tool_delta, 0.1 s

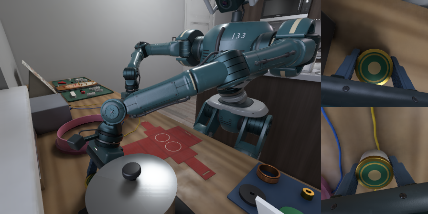R -150 345 779, 0 100 0, 77 0 64, 56. L -182 343 303, -32 90 -30, -66 2 75, 57. Base. Camera 1147, -1 38 93, 100 3 0

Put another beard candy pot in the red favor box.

R497500493500500500496 L501500492500500500495 B500500500
